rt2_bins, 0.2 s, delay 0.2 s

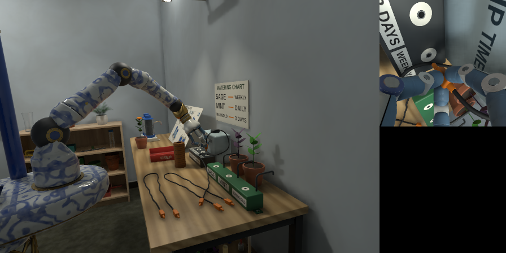R 696 -38 104, 32 -49 -81, 45 -67 58, 6, tips 0 -8 143, 12 5 145, -12 5 145. Base. Camera 37 -853 384, 57 81 -17, 81 -58 -5

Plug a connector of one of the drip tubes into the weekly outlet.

0 128 128 128 128 128 128 248 128 128 128 128 128 128 128 128 128 128 128 128
